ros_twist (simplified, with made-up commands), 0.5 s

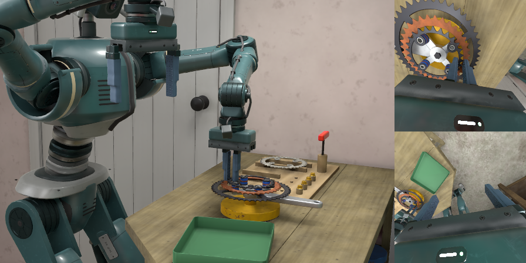R 436 -400 1206, 0 1 -100, -39 -92 0, 110. L 425 49 940, 0 0 -100, -100 0 0, 12. Base. Camera 945 -1261 1339, -42 89 -20, 90 43 1

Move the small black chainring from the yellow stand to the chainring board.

right_twist: {linear: {x: 0.000, y: 0.000, z: 0.000}, angular: {x: 0.00, y: 0.00, z: 0.00}}
right_gripper: {position: 0.110}
left_twist: {linear: {x: -0.001, y: 0.003, z: 0.024}, angular: {x: 0.00, y: 0.00, z: 0.00}}
left_gripper: {position: 0.000}
cmd_vel: {linear: {x: 0.000, y: 0.000}, angular: {z: 0.000}}
